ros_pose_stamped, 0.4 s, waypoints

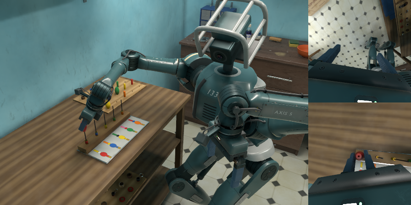R 597 -155 129, 42 -26 -87, -53 -85 -1, 26. L 270 379 281, 0 0 -100, 0 -100 0, 110. Base. Camera 611 828 822, -27 -80 -53, -94 33 -2
right_pose: {position: {x: 0.5971, y: -0.1548, z: 0.1288}, orientation: {x: 0.929, y: -0.267, z: 0.248, w: 0.067}}
right_gripper: {position: 0.0261}
left_pose: {position: {x: 0.2701, y: 0.3789, z: 0.2811}, orientation: {x: 1.000, y: 0.001, z: 0.001, w: 0.000}}
left_gripper: {position: 0.1100}
base: {forward: 0.0000, left: 0.0000, turn_left: 0.000}

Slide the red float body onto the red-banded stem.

right_pose: {position: {x: 0.5971, y: -0.1548, z: 0.0827}, orientation: {x: 0.928, y: -0.270, z: 0.246, w: 0.069}}
right_gripper: {position: 0.0004}
base: {forward: -0.0002, left: 0.0000, turn_left: 0.000}
